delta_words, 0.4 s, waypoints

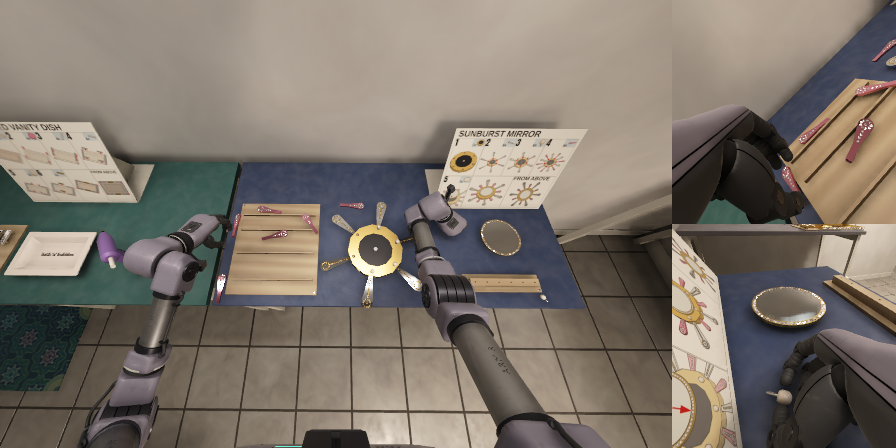R 448 797 375, 23 86 45, 77 12 -63, 11, tips 16 28 109, 22 64 109, 5 44 74, -11 40 66, -27 38 60. L -351 652 252, 3 99 14, -26 14 -96, 34, tips 15 -22 125, 23 -72 125, 5 -71 125, -11 -40 66, -27 -38 59. Base. Head 0 66. Camera 786, 0 91 41, 100 0 0

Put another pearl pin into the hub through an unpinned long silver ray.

R right 0 tipaway 0 close 5t500504500i500497500m500500500r500500500l500500500 L right 0 open 1t500501500i500500500m500500500r500500500l500500499 B500500500
